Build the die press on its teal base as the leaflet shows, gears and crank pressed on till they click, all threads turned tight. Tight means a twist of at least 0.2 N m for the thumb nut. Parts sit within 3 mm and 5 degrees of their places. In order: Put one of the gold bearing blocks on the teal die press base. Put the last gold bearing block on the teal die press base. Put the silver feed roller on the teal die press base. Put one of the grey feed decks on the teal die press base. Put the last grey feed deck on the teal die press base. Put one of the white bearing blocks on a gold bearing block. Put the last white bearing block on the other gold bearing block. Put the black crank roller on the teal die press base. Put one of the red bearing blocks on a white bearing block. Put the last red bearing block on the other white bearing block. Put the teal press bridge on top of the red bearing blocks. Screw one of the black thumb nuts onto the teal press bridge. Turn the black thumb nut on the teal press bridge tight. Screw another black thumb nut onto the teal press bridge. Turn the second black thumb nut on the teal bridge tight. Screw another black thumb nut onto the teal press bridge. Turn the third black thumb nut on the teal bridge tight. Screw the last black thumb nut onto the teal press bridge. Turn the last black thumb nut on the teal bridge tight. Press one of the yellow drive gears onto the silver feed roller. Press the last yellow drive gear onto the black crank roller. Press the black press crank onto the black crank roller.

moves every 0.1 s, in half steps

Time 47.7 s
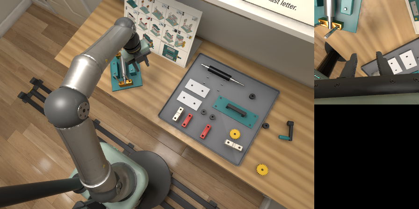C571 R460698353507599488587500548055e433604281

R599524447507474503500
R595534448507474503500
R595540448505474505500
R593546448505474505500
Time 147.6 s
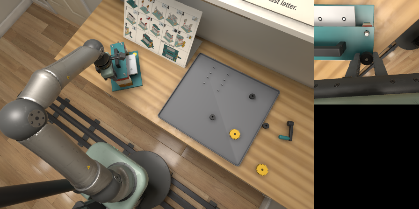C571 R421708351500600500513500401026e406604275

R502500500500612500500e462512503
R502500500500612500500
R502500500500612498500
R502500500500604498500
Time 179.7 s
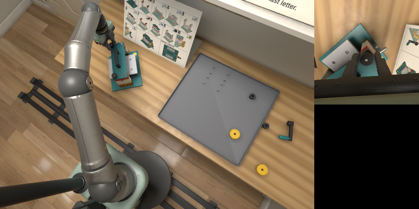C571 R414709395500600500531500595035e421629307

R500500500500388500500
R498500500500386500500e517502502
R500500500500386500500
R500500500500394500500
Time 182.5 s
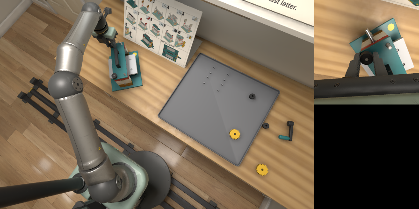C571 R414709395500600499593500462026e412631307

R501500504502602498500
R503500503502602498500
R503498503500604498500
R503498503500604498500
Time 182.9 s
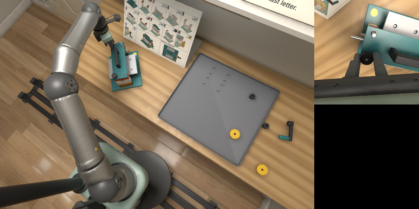C571 R414709395500600499538499408026e407632307

R502498502502604498500
R498498500502604498500
R498500500500602500500
R498500502500604500500e476516501
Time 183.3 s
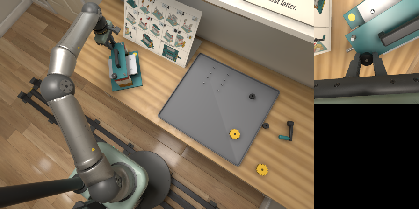C571 R414709395500600500462500407025e403633307

R498500502500598500500
R499500504500562500500
R500500502500524500500
hold
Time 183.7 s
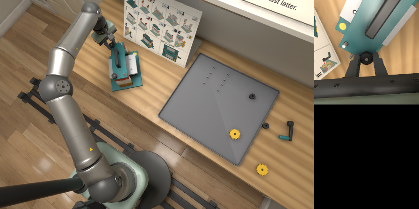C571 R414708395500600499431499427026e400636307

hold
R502500502502500500512
hold
hold
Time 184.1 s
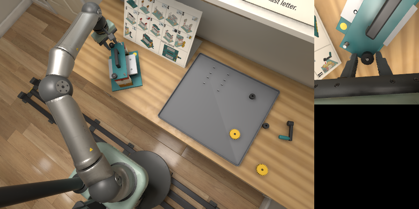C571 R414708395500600500431500427038e400635307

hold
R500496500
R500482500
R502462498
R513434495500494500500
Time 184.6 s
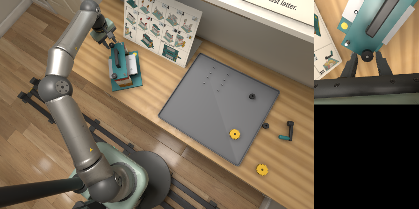C571 R414704395500600500431500427038e401634306

R528418489500482502500
R558432476501464504500
R586458464501446504500
R606490459501436506500
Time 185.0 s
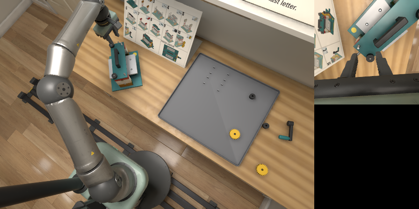C571 R427690390498600501453500412038e408625301

R613514456501432506500
R614524453501430506500e557474487
R612522454501428506500
R614524453499428506500
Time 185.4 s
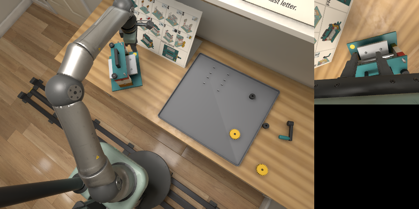C571 R452694380493600500505500400038e422618298

R616524451497430507500
R614524451497430507500
R616524451497428505500
R616524453495428505500
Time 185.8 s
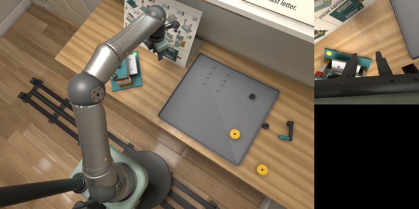C571 R478699369490599493556500417038e438619298

R616524453495430505500
R616524453495430503500e561526507
R616524451495428503500
R618524452494428501500
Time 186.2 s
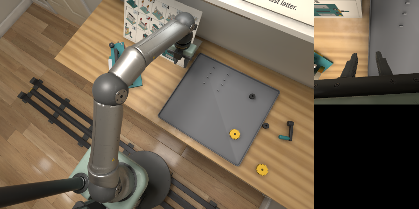C571 R504705358493598484591500459038e453624299

R620524452494430501500
R618524452494430499500
R618524452494430499500
R621524454493428497500
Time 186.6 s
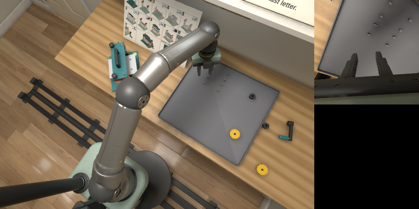C571 R530710347502597478599500512038e467631297

R621524456493428497500
R619522454495430497500
R621524456495430495500
R620524458497428495500e550524476
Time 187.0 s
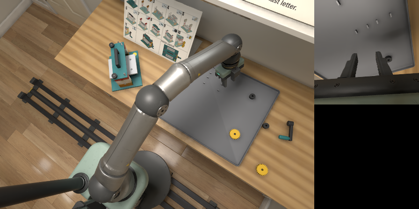C571 R558715336517596478578500562038e480637293

R618524459497430495500
R612524462496434493500
R598528469499442494500
R559534480501464496500
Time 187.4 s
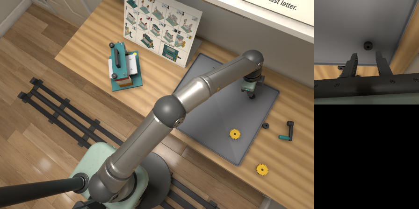C571 R582721328529595487539501592038e492644286

R525534492502484498500
R505520503
hold
hold
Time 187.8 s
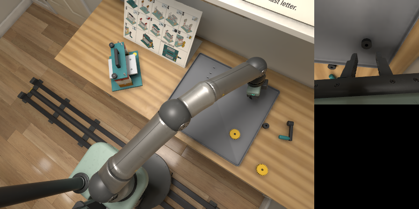C571 R585726327530595490532500595038e495646285

hold
hold
R500500500
R500508500
R500520500500500498500
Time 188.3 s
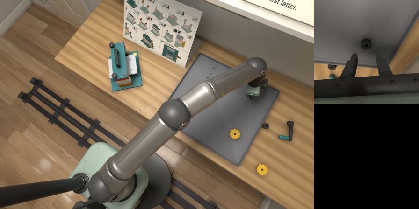C571 R585726327530595490532500595038e495646285

R500532502
R498540502
R500540500
R500532500
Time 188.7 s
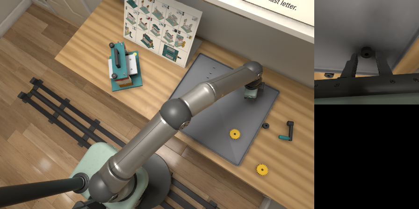C571 R585734327531594490532500595038e495649286

R500522500
hold
hold
hold
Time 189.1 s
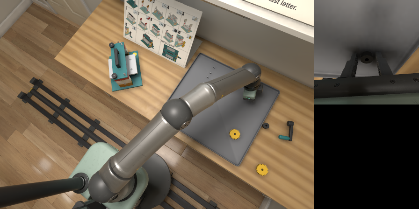C571 R585737327531594490532500595038e496651287

R500500500
R500500500500500500475
hold
hold
hold
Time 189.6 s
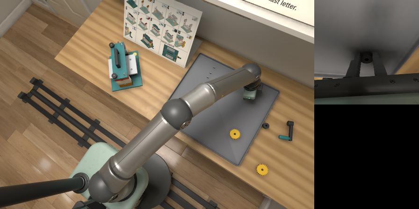C571 R585737327531594490532500595024e496651287

R500492500
R498474500500498500500
R481454508500494500500
R452440521500488500500
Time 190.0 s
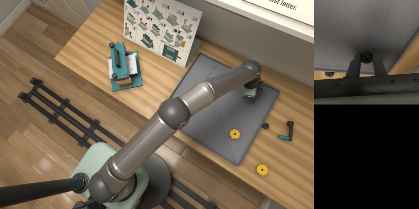C571 R582730328532594491529500596024e494646286

R424436536498480500500
R407444542498474500500
R397454544500470502500
R394454547500470502500e431432495
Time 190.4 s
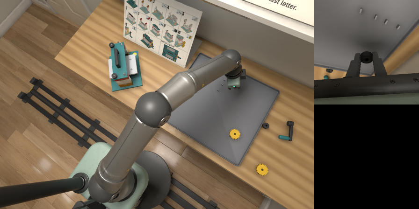C571 R561718338533594498509500600024e481629285

R392454547500472500500
R392456547498472500500
R394456547498470500500
R394458549500470502500
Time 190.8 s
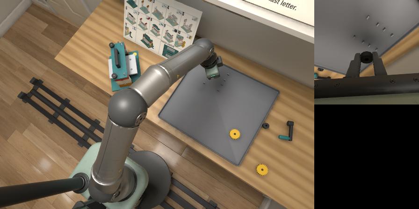C571 R537708349533594504486500599024e466616283

R390460550500470502500
R390464548500470500500
R388470548500470500500
R388474548500470500500
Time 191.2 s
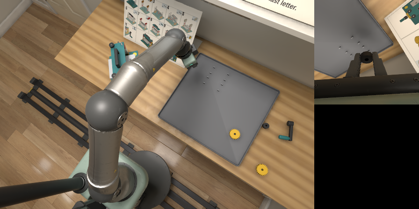C571 R512700360531594512463500593024e456609280

R388476550498468500500
R386480551500468502500
R386486551500468502500
R385490551500468500500
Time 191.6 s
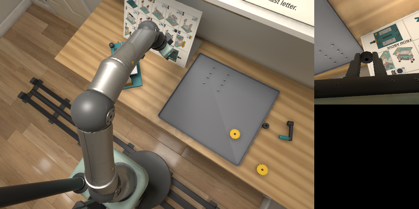C571 R487696371527594519441500581024e448606280

R385494551500470500500e464500514
R384498549500468500500
R382502550500468500500
R385502551500468502500
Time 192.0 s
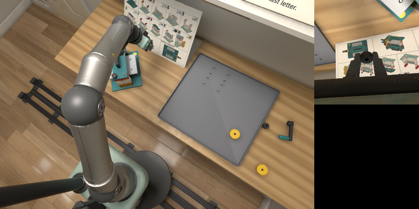C571 R461696383522594525423501564024e441607283

R385504551500468502500
R384504549500468500500
R386506547500470500500
R393510545502472500500
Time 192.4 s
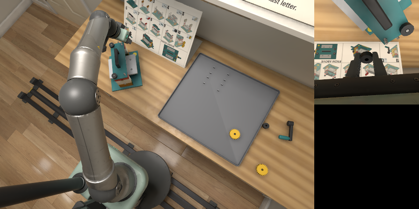C571 R435697394515595529410501544024e436612290

R420518535502478500500
R457528518500488502500
R487526505500496502500
R498514500
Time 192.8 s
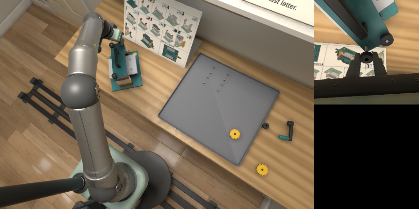C571 R427702397512594531407500537024e433616295

hold
hold
R502508500
R502516502
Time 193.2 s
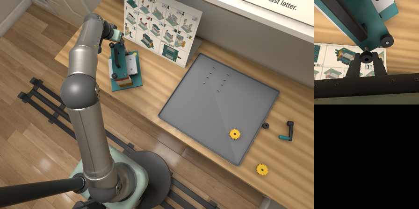C571 R427704397512594531407500537024e433616296

R502520502
R500518500
hold
hold
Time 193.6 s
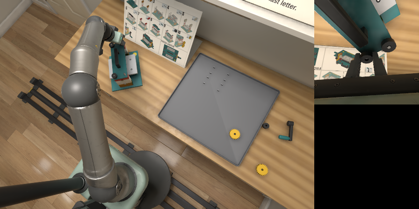C571 R427707397512594531407500537024e433617297

hold
R500500500
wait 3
R500500500500500500512
hold
hold
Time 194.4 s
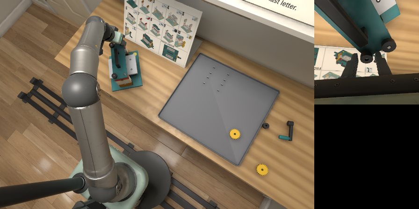C571 R427707397512594531407500537036e433617297

hold
hold
R500502500484492504500
R500502500467480510500
R500504502460476513500
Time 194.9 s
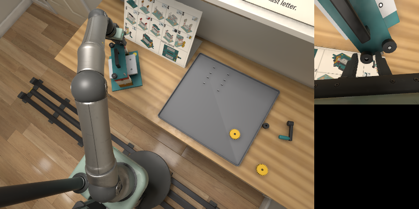C571 R427707397506599516404501528036e436622301

R500502500460478511500
R500502500473484506500
hold
hold
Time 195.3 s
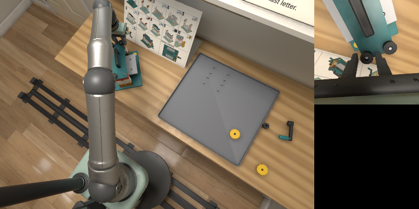C571 R427707397500600500402500519036e438632309

hold
R500502500500500500482
hold
hold
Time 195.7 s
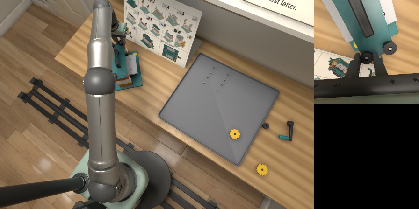C571 R427707397500600500402500519026e438632309

hold
R500500500500504500500
R500500500500540500500
R500500500500584500490
R500500500500608500500
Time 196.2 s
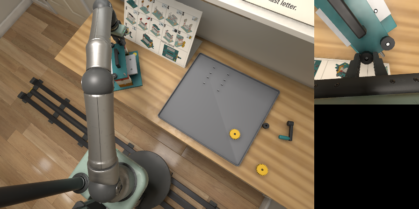C571 R427707397500600500413500549026e437632309

R500500500500612500500
R500500500500612500500
R500500500500612500500
R498500502500614500500
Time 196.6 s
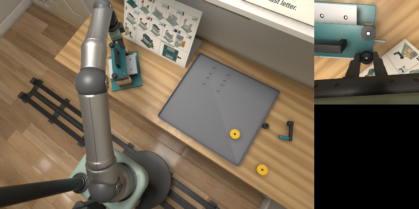C571 R427707397500600500481500598026e432631308

R498500502500614500500
R498500502500612500500
R498500502500612500500
R499500504500614500500
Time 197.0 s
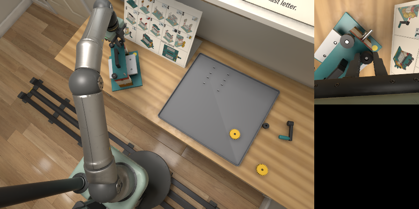C571 R427707397500600500563500577026e428630308

R499500504500614500500e469502501
R501500504502612498500
R501500504502612498500
R501500504502614500500
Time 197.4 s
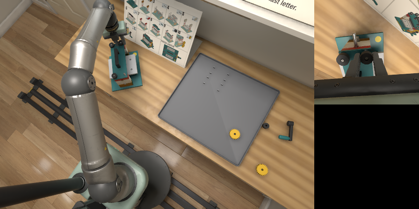C571 R426707396500600500600500501025e422630308

R501500504502612500500
R501500504500612498500
R503500503500614498500
R503500503502614498500
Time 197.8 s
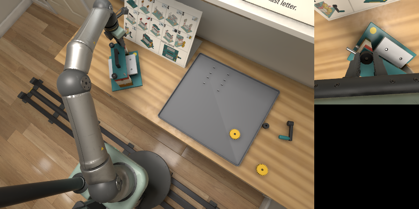C571 R426708397500600499565500424025e417632309

R503500503502612498500
R503500503502612498500
R503500503502614498500
R503500503500614498500
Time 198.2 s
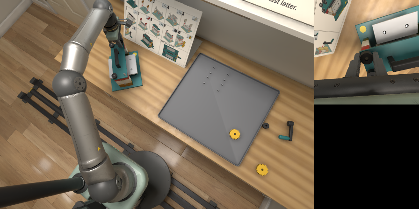C571 R426708397500600500484500401025e413633309

R504500501500610498500
R504500501502574500500e480508501
R502500502502524500510
R502500502500466498500
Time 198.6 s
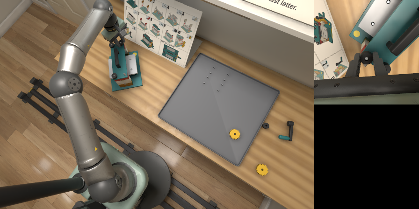C571 R426708397499600500435500424027e409635309

R502500502500416498500
R502502500500392500500
R502502498500386500500
R500500500500386500500
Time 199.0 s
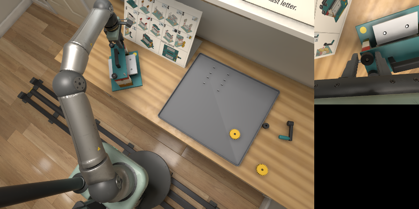C571 R427708397500600500504500400035e413633309

R498498500500386500500
R500500500500388500500
R500500500500388500500
R500500500500388500500
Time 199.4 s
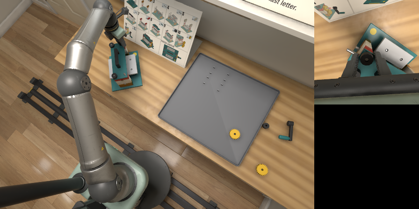C571 R427708397500600500579500439035e418631309

R500500500500388500500
R500500500498388500500
R500500500498386500500
R500500500500386500500e516498500
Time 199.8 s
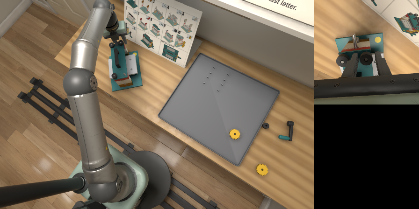C571 R427708397500600500598500522035e424631309

R500500500500388500500
R498500500500388500500
R502502500500388500500
R500500500500388500500
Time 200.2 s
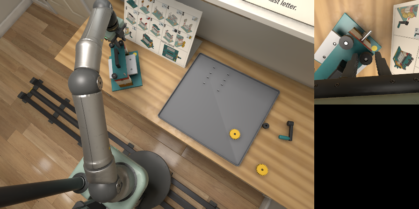C571 R427708397500600500546500589035e428631308

R500500500500386500500
R500500500500388500500
R500500500500388500500
R500500500500386500500
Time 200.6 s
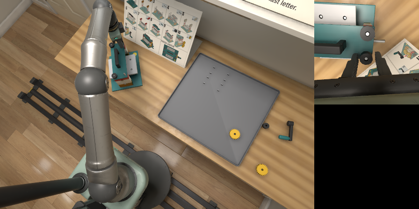C571 R427708397500600500461500592035e434631309

R500500500498388500500
R500500500500388500500
R500500500500390502500e516502500
R500498500500426500500
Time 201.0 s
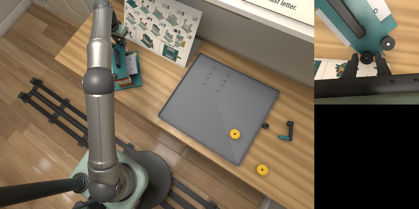C571 R427708397500600500405500531035e438632309

R498500500500472500500
hold
hold
R500500500500500500483
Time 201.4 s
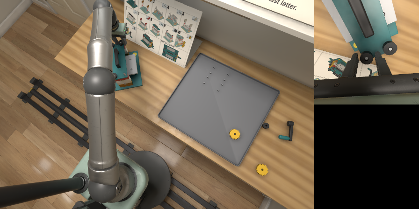C571 R427708397500600500402500519035e438632309

hold
hold
hold
R500500500500504500500
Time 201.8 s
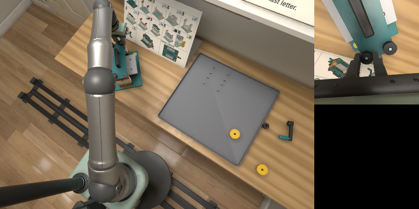C571 R427708397500600500402500519025e438632309

R500500500500540500500
R500500500500586500490
R500500500500608500500
R500500500500612500500
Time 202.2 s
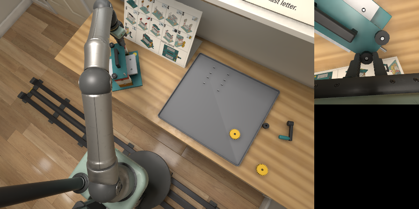C571 R427708397500600500433500575025e436631309

R500500500500612500500
R500500502500612500500
R500500502500612498500
R500500502500614498500
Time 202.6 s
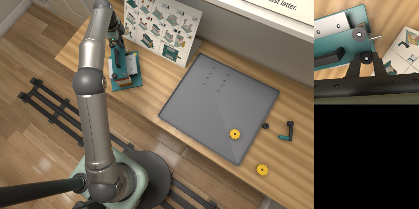C571 R427708397500600500514500599025e431631308

R498500502500614500500
R498500502500614500500
R501500504500612500500
R501500504502612500500
